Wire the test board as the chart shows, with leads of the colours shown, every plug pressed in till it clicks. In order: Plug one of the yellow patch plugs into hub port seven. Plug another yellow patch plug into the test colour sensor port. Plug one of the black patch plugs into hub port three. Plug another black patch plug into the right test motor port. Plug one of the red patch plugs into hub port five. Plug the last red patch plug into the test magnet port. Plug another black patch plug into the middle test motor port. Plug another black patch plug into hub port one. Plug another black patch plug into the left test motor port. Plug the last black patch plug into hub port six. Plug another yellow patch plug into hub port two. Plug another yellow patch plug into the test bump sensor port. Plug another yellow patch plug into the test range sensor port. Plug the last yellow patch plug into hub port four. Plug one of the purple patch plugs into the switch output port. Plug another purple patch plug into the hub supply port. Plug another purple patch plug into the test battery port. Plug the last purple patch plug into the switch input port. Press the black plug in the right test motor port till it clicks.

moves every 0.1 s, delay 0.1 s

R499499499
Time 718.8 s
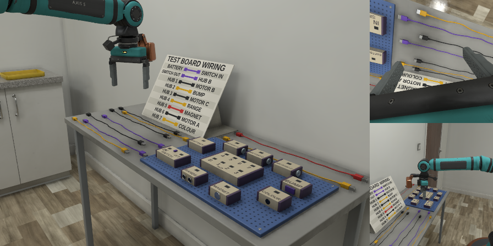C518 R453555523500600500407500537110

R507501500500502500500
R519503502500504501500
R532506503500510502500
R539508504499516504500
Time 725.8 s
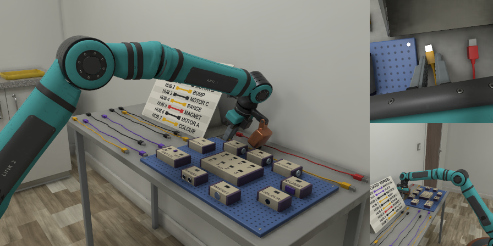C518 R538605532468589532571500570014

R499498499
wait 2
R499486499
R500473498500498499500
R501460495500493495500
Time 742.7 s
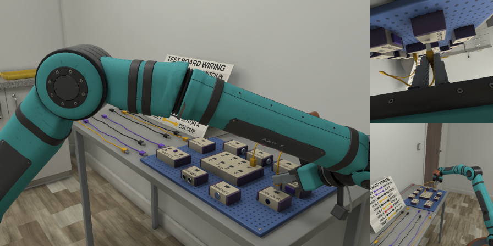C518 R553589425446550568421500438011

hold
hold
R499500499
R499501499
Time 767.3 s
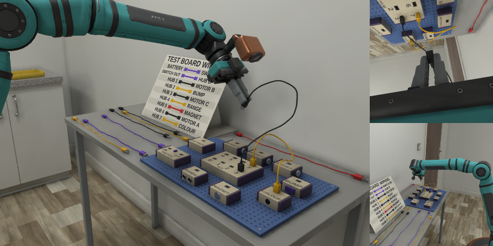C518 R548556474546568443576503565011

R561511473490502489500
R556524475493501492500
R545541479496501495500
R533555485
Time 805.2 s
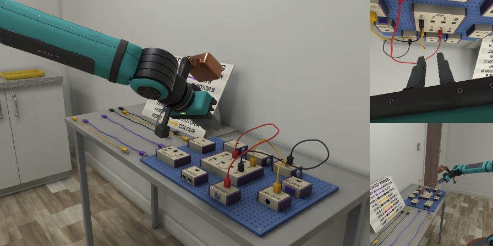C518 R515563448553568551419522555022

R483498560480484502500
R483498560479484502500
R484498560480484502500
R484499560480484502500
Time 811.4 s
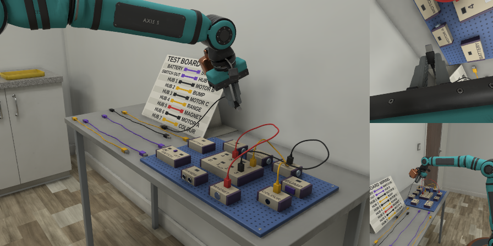C518 R539561491531591529413539470014

R530505464518514501500
R519512477518515502500
R512513487518516502500
R506513493519517502500
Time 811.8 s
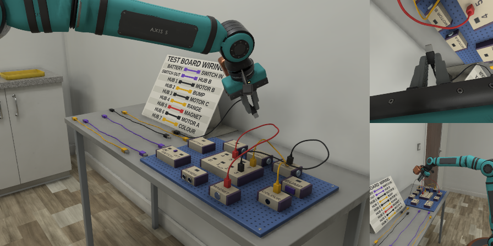C518 R549563480535584541409541492014

R504514497519518502500
R502514498518518503500
R502514499517519504500
R501514500516519504500
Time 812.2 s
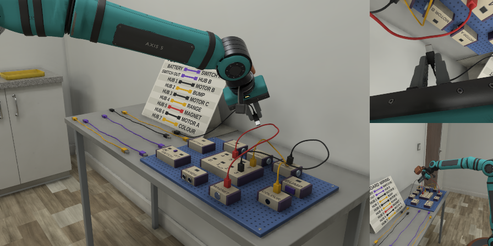C518 R551568479541576550409537517014

R502514501516520505500
R502514501515520505500
R504514502515520505500
R504515502514520506500
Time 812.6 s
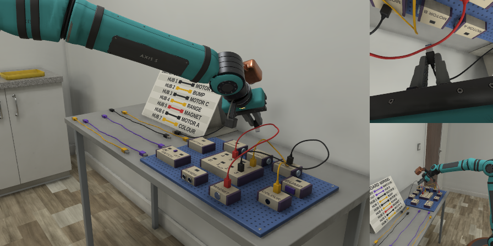C518 R552573479549569553415526545014

R505514503514521506500
R506514503513521507500
R508514505512521508500
R511518507511520508500
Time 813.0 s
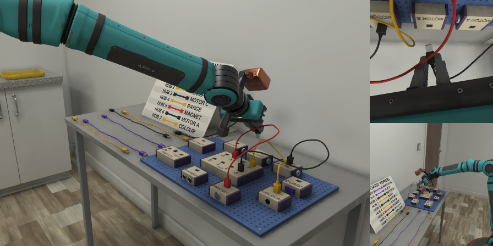C518 R554578480556565551426511566014

R514523511509518508500
R514527512506513506500
R512528512
R507520508
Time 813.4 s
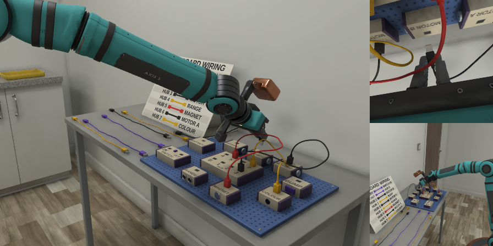C518 R558585483559566547437501577014

hold
hold
hold
hold
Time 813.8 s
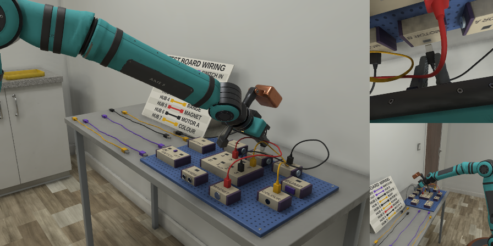C518 R560590485559566547438500578014

hold
R499500499500500500506
R499502498
R499503498
R499504498
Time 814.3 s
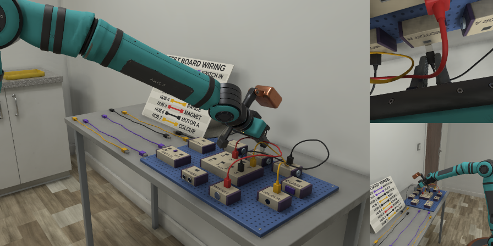C518 R560590485559566547438500578014

R498503499
R498502498
R496502497500500500506
R494502496
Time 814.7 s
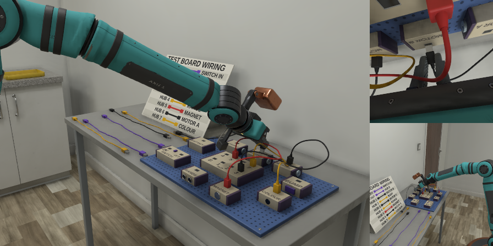C518 R559591484559566547438500578014

R492502494
R492501494
hold
R497502498500500501506
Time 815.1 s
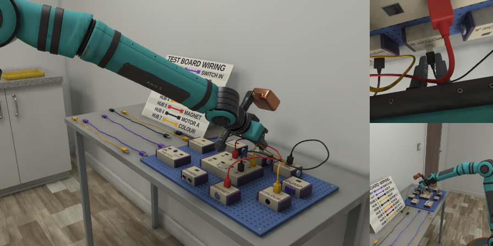C518 R558592483559565547438500578015

R499503499
R499504500
hold
hold
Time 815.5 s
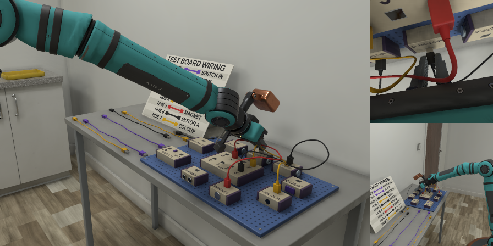C518 R558592483559565547438500578014

hold
hold
hold
R499502500500500500490
R499504500
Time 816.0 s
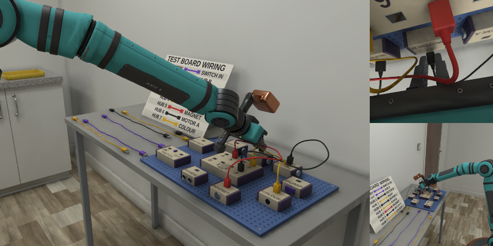C518 R558593483559566547438500578014

R500507500
R501510501
R501510501
hold
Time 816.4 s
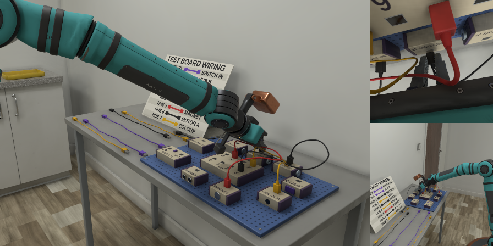C518 R558594483559565548438500578014

R500503500
R499500500
hold
hold
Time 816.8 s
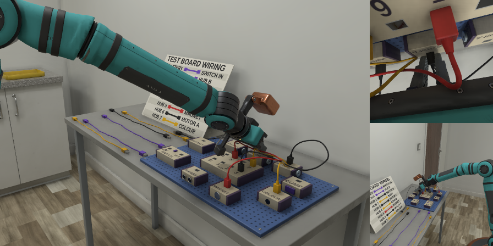C518 R558595483559565548437500578014

hold
R499500500500501500510
R499500500500500500508
hold
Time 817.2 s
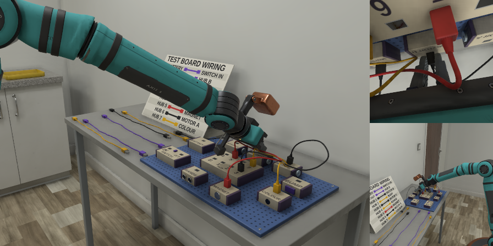C518 R558595483559566547438500578024

R499497499
R498495498
R493488494
R487476490
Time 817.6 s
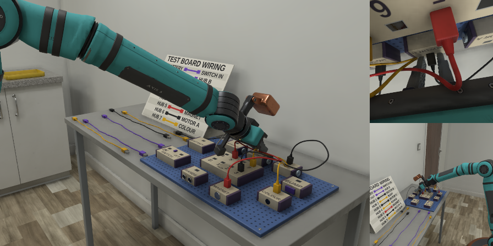C518 R558595483559566547438500578022

R482458491500502501500
R480445496500503504500
R475444510500506510500
R469452523500509516500
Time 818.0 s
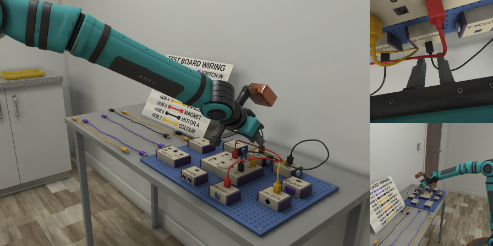C518 R554585481559566547439499579022

R462468534500513520500
R459482541499515521503
R458491543498516521500
R458496544498516521500
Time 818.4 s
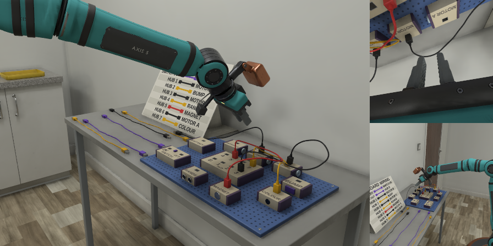C518 R543573490550576541449488585025

R459497543498517521500
R461498542498518520500
R462498541498519519500
R463499540498519519500
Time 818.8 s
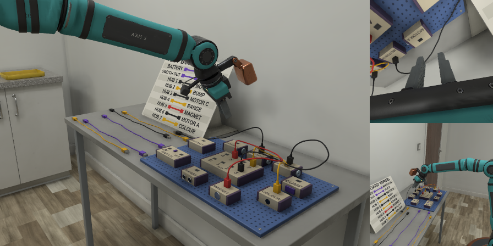C518 R529573505536588530472480594025

R464499538498519518500
R466498536497520518500
R467498535497521517500
R468499534498521516500
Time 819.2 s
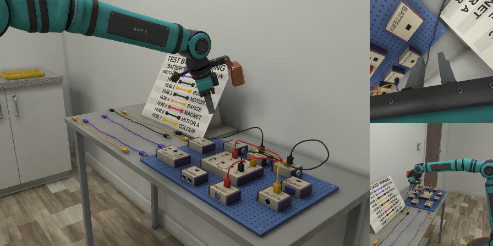C518 R520573516526594522493479598025

R469501533498521516500
R470503532499521515500
R471506531499522515500
R472510529499522515500
